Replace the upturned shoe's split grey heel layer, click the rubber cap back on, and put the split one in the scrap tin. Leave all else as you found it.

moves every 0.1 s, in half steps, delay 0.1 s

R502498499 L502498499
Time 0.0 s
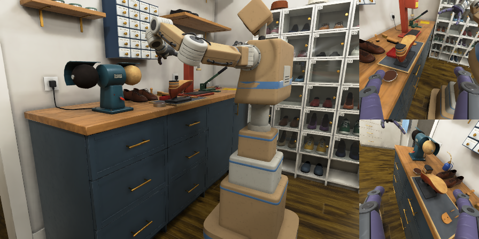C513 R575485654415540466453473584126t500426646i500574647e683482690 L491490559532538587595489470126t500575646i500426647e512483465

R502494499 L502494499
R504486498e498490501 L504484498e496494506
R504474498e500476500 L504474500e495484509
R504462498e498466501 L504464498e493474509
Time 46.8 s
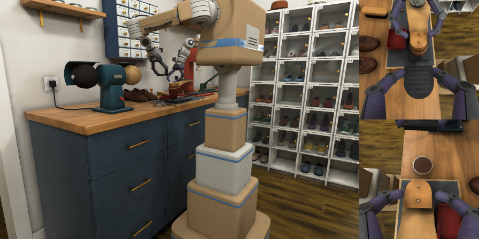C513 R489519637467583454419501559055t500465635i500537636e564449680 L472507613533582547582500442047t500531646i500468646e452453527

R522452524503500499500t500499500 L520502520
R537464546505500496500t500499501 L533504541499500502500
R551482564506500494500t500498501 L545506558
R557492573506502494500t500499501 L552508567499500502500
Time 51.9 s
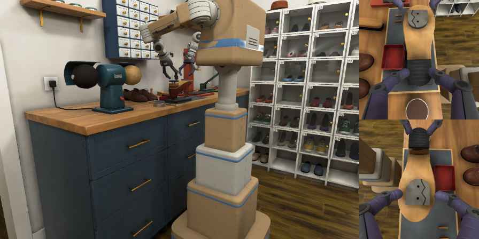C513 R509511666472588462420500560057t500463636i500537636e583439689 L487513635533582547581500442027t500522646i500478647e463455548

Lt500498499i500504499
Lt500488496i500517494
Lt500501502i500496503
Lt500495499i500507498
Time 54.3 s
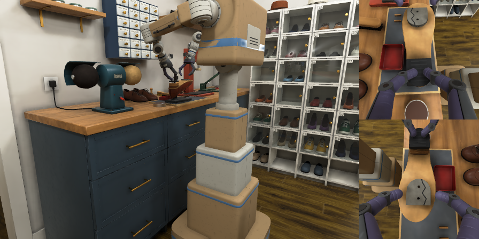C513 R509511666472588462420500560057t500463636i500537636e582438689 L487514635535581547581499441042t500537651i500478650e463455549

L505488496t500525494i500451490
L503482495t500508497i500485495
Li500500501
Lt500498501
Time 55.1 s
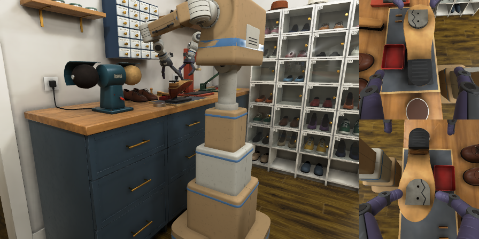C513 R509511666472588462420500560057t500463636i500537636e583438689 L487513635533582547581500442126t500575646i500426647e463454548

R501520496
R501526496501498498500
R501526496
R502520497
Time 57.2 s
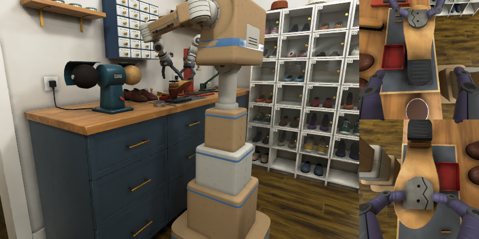C513 R509518666473588462420500559046t500467631i500530631e582442689 L487513635533582547581500442126t500575646i500426647e463454548

R501476496500502500500 L499476490
R493464496503514499500t500507497i500488496 L495470471
R481458497505526496500 L492466447
R459466497508542491500t500509497i500487495 L489470426
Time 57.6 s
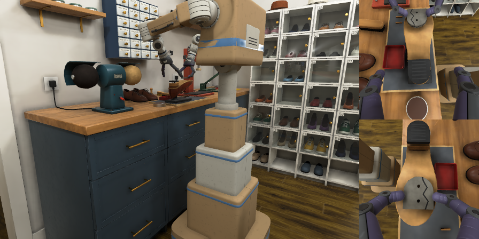C513 R509514666471589464422500563046t500467631i500530631e583440689 L487509633533582547581500442126t500575646i500426647e461453546

R441480499510556488500 L485476416
R430492502510558488500t500510497i500485494 L484482418e467494430
R427500505510554488500e413518457 L485482424e470480433
R426520507508556488500t500511496i500483493e401570440 L487482425e474480438
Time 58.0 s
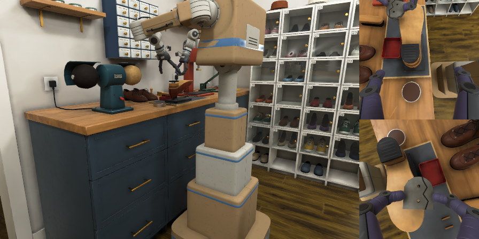C513 R497510667469593481450501587046t500467631i500530631e572438685 L484504617533582547582501442126t500575646i500426647e453453532

R435556505504558486500e400590423 L489484429
R452588500504556483500e416576416 L492486442
R466600497503548485500e431550419 L496490459
R475598498502536489500 L499492476e495488482
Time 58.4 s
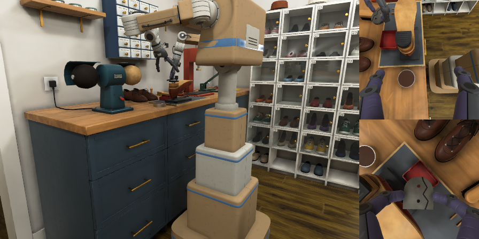C513 R482521669474597496489501599046t500467631i500530631e552452671 L481501602533582547581501442126t500575646i500426647e449451518

R479588503503524495500
R488570504503514499500
R498546503
R504524501e485506469 L504498501
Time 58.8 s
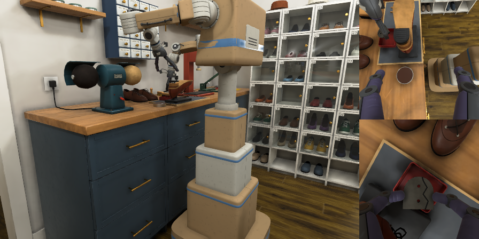C513 R477540669480598501510501600046t500467631i500530631e541457655 L480500599533582547581500442126t500575646i500426647e448450515

R506508499502500501500e494504487
Re499502494
hold
R508494498502500501500
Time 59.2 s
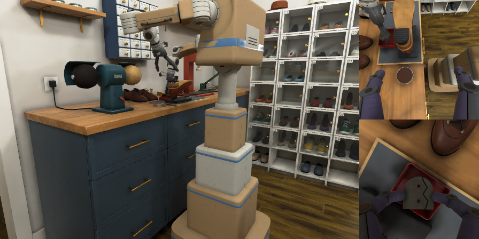C513 R476544669480598502510500600046t500467631i500530631e539458651 L480500599533582547581500442126t500575646i500426647e448449515

hold
hold
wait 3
L504498501
L503498502
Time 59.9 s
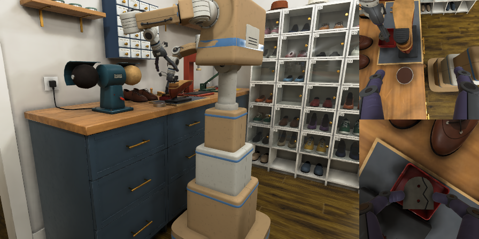C513 R476544669480598502510500599046t500467631i500530631e540459652 L480500599533582547581500442126t500575646i500426647e448449515

R509496497
hold
hold
R507496497
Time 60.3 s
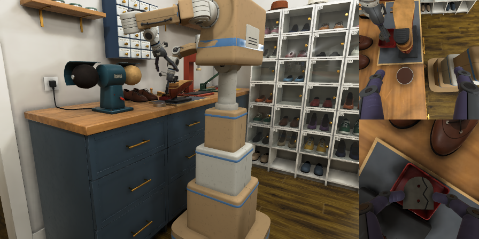C513 R476544669480598502510500599046t500467631i500530631e540459652 L480501600534582547581500442126t500575646i500426647e448449515

R506504499501500506500
R510514495502500508500
R513526494500500507500
R510530495498500506500
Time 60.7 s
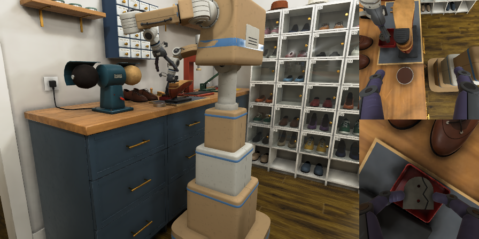C513 R476546669477597503510499599046t500467631i500530631e544463656 L480501600534582547581500442126t500575646i500426647e448449515

R507526497
R507518497
R505508496502500501500
hold
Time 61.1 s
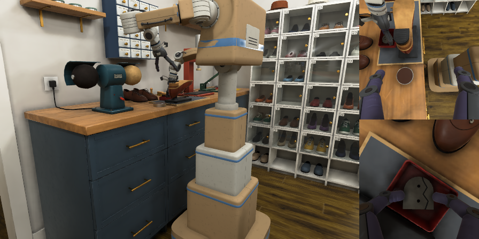C513 R477552669475597502510500599046t500467631i500530631e546467656 L480501600533582547581500442126t500575646i500426647e448449515

Rt500510497i500482492
hold
Rt500508498i500486495
Rt500503499i500495499
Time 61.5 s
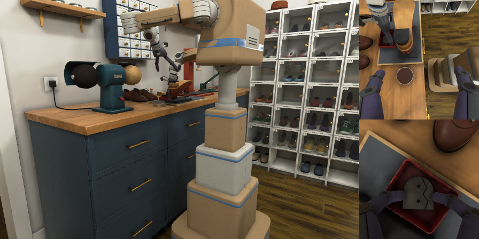C513 R477552669474597502510500599046t500467631i500530631e546467656 L480501600533582547581500442126t500575646i500426647e448449515

R505494496t500499501i500501500
Rt500497504i500504502
R507492497
hold
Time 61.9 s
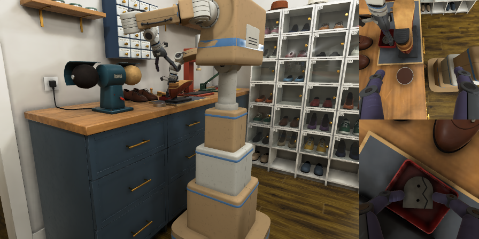C513 R477552669474597503510500599047t500466633i500530631e546467656 L480501600533582547581500442126t500575646i500426647e448449515

R504492498
R504486498t500500499i500502502
R507478497t500501498
R507466497
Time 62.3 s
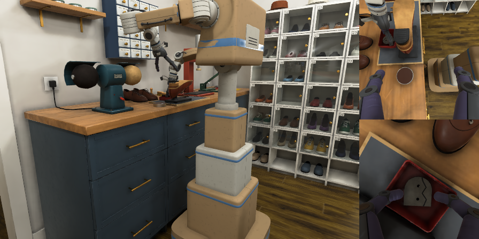C513 R477550669474597503510500599053t500464635i500534633e547467658 L480501600533582547581500442126t500575646i500426647e448449515

R507458500e501492510
R506462499e499494504
R507474497
R507484497
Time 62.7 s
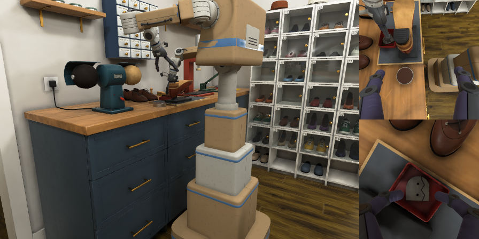C513 R477544669474597503510500599053t500465634i500535634e548466660 L480501600533582547581500442126t500575646i500426647e448450515

hold
hold
hold
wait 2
R507496497
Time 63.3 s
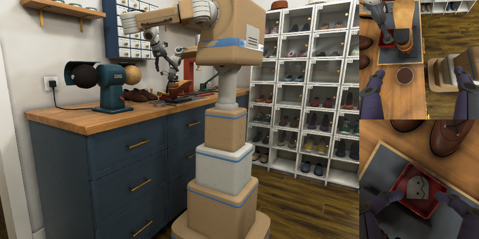C513 R477542669474597503510500599053t500465634i500535634e548466661 L480501600533582547581500442126t500575646i500426647e448450515

R508496498
hold
hold
hold
R506486502499498502500t500495508i500510512
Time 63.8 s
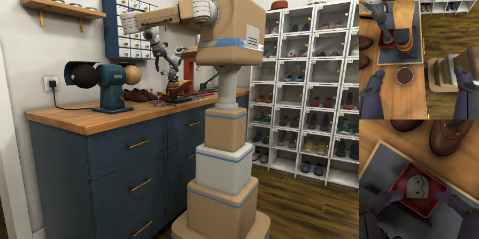C513 R477542669474597503510500599053t500465634i500535634e549466661 L480501600533582547581500442126t500575646i500426647e448450515

R508470505499492504500t500483512i500519512
R511450512500486507500t500472511i500533510
R516434520499480509500t500470506i500526504
R523422527498472511500i500520500
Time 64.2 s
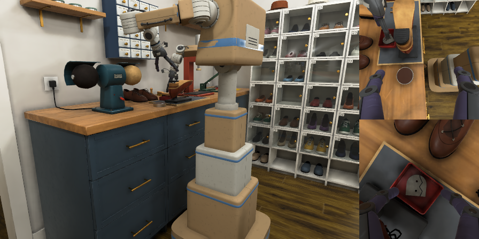C513 R478536671471596501505500600088t500449645i500554646e552465665 L480501600534582547581500442126t500575646i500426647e448450515

R530416531497468512500t500487499
R536418536497462515500t500494499e545460551
R544424538495458518500e554452557
R547434538493458517500e556448549
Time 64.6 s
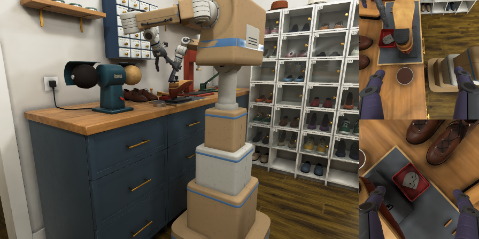C513 R483520678463593493481500598126t500427646i500574647e561460675 L480501600534582547581500442126t500575646i500426647e448450515

R545442534493462514500e545450534
R534456525495472511500e523464520
R522472514497482508500e511476509
R511486505498490503500
